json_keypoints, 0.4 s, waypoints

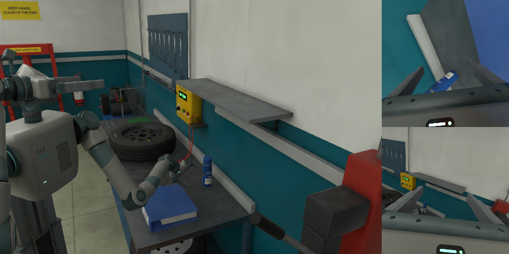R 402 -58 1717, 34 94 -7, 94 -34 5, 128. L 466 691 948, 54 49 -68, -62 -31 -72, 128. Camera 1006 -715 1890, -35 87 -36, 93 37 0
{"right": {"points": [361.4, -170.7, 1725.0, 332.5, -33.2, 1712.9, 471.7, -83.0, 1720.1]}, "left": {"points": [401.0, 632.8, 1029.4, 420.0, 668.5, 894.4, 512.4, 714.2, 1000.6]}}

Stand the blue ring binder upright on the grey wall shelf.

{"right": {"points": [361.5, -170.8, 1724.9, 332.6, -33.3, 1712.8, 471.8, -83.1, 1720.2]}, "left": {"points": [435.2, 599.4, 1015.5, 432.4, 669.3, 893.1, 559.9, 634.5, 959.8]}}
